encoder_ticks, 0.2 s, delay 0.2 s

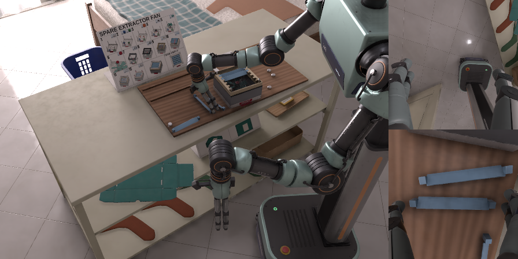R joints 27 10 55 3 -92 -131, 511 -354 34, -17 -10 -98, -57 82 2, 126, tips 0 -87 139, 12 85 140, -12 86 140. L joints 21 14 94 15 -115 91, 512 318 192, 0 0 -100, 0 -100 0, 126, tips 0 75 145, 12 -74 147, -12 -74 147. Torso joints 853. Base. Camera 608 982 1214, -3 -70 -71, -100 6 -2
2356,2165,2676,2080,1006,561,126,0,-87,139,12,85,140,-12,86,140,2289,2208,3114,2213,744,3083,126,0,75,145,12,-74,147,-12,-74,147,853,0,0,2048

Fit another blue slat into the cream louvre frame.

2358,2165,2663,2078,1019,561,126,0,-82,142,12,81,143,-12,82,143,2289,2209,3113,2213,744,3083,126,0,75,145,12,-74,147,-12,-74,147,853,0,0,2048
